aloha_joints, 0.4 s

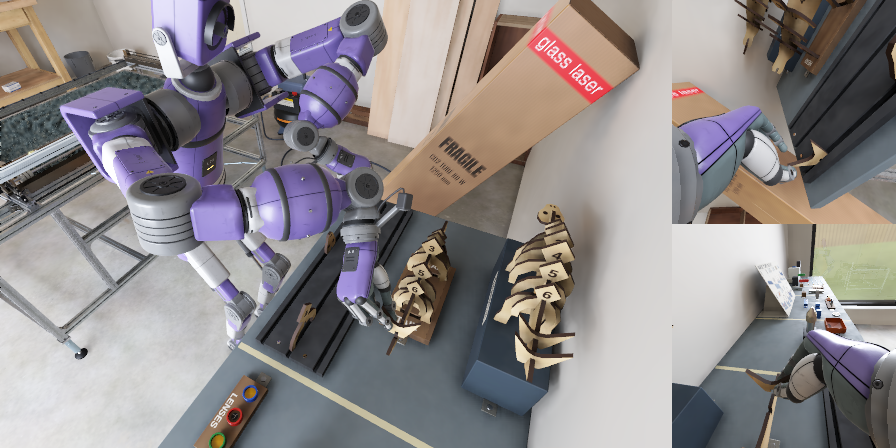R joints 127 27 -103 85 -129 100 -18, 665 -197 121, 59 -3 -81, -5 -100 0, 0, tips 15 35 125, 17 52 126, 6 44 69, -10 41 62. L joints 146 25 -128 137 59 -97 110, 424 161 63, 4 48 -87, -99 -11 -10, 14, tips 15 -26 125, 15 -67 125, 7 -44 74, -10 -40 66. Torso joints 392. Base. Camera 759 -493 640, -39 60 -70, 85 52 -2
[2.541, 0.442, -2.232, 2.396, 1.025, -1.697, 1.916, 0.15, 0.015, -0.026, 0.125, 0.015, -0.067, 0.125, 0.007, -0.044, 0.074, -0.010, -0.040, 0.066, 2.212, 0.468, -1.800, 1.481, -2.245, 1.749, -0.322, 0.00, 0.015, 0.035, 0.125, 0.017, 0.052, 0.126, 0.006, 0.044, 0.069, -0.010, 0.041, 0.062, 0.392, 0.000, 0.000, 0.000]

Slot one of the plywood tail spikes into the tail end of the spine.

[2.541, 0.441, -2.231, 2.395, 1.025, -1.697, 1.916, 0.14, 0.015, -0.026, 0.125, 0.015, -0.067, 0.125, 0.007, -0.044, 0.074, -0.010, -0.040, 0.066, 2.193, 0.498, -1.774, 1.481, -2.218, 1.711, -0.318, 0.00, 0.016, 0.043, 0.123, 0.017, 0.049, 0.124, 0.006, 0.044, 0.068, -0.010, 0.041, 0.062, 0.392, 0.000, 0.000, 0.000]
